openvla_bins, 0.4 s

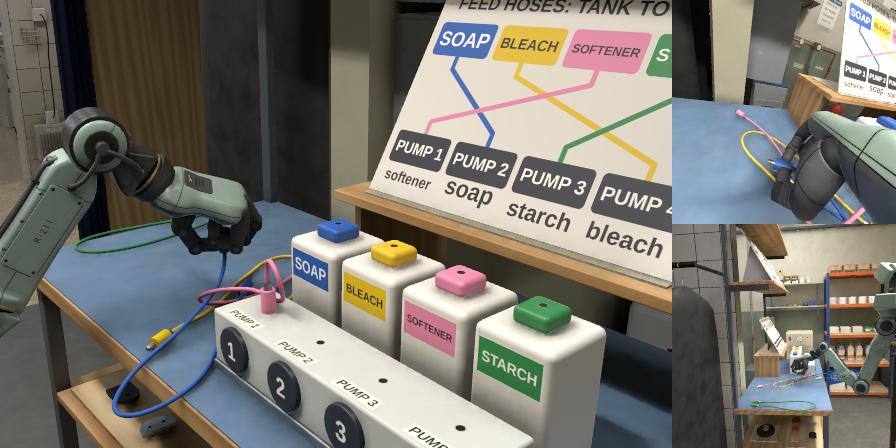R -163 39 1044, 6 76 65, 98 -17 10, 2, tips 23 41 129, 24 70 131, 8 54 75, -14 51 67. Base. Camera 443, 0 -95 -32

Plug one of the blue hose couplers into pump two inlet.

145 97 63 100 89 57 0 129 133 125 130 123 124 128 128 128 128 128 128 128 128 128
